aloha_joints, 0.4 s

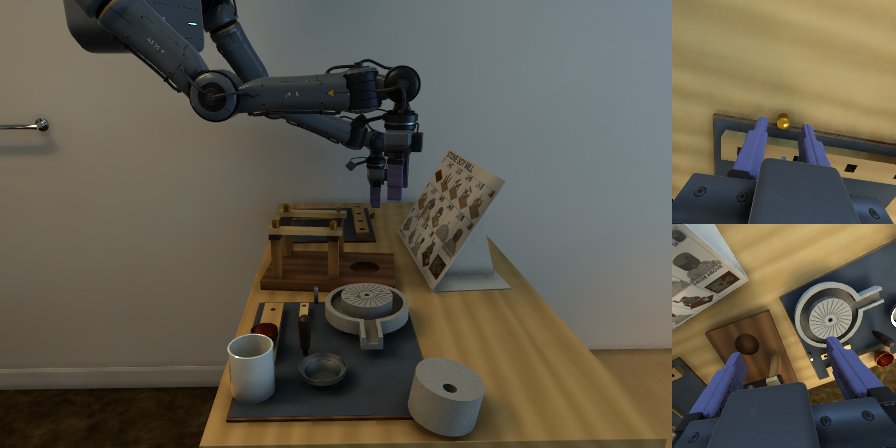R joints 40 -8 -10 58 3 -98 10, 631 -119 269, 0 0 -100, 0 -100 0, 94. L joints 21 12 27 49 -1 -73 -13, 480 491 56, 0 0 -100, 26 -96 0, 37. Torso joints 674. Base. Camera 752 -1120 528, -23 92 -32, 97 25 -1
[0.375, 0.203, 0.470, 0.847, -0.012, -1.272, -0.229, 0.40, 0.690, -0.136, -0.175, 1.011, 0.053, -1.712, 0.169, 1.00, 0.674, 0.000, 0.000, 0.000]

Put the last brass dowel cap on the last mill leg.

[0.392, 0.212, 0.465, 0.791, -0.012, -1.237, -0.229, 0.40, 0.689, -0.136, -0.175, 1.011, 0.053, -1.711, 0.169, 1.00, 0.674, 0.000, 0.000, 0.000]
